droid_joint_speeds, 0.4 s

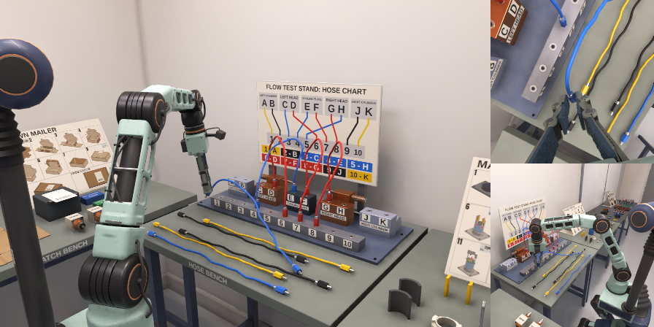R joints -25 25 8 75 -11 78 81, 519 241 119, 9 -9 -99, -74 -67 -1, 14. Torso joints 138. Base. Camera -340 -709 572, 71 64 -29, 66 -75 -4

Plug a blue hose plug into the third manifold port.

[-0.18, -0.30, -0.19, 0.84, -1.13, -1.03, -0.10, 1.00, 0.000, 0.000, 0.000, 0.000]
